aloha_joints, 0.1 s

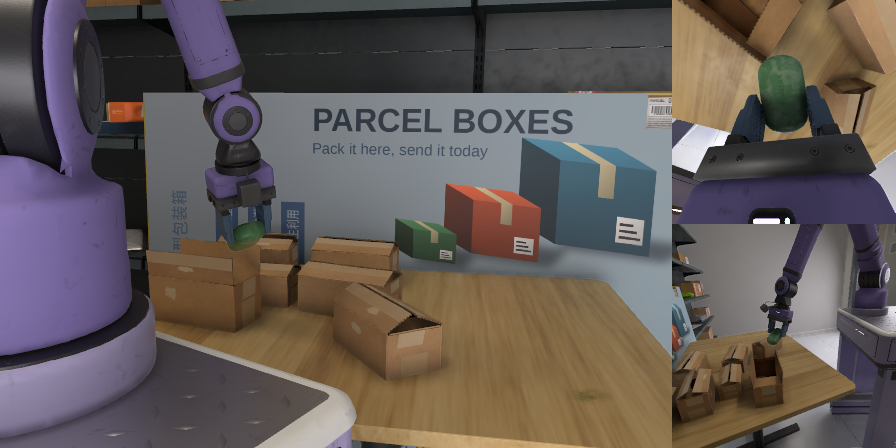R joints -43 41 -20 119 -112 -13 81, 744 191 937, 25 13 -96, 87 -47 17, 52. Camera 29 -481 1135, 81 56 -19, 57 -82 0
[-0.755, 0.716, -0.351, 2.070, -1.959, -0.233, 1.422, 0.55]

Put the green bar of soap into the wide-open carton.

[-0.840, 0.751, -0.441, 2.017, -2.071, -0.328, 1.478, 0.44]
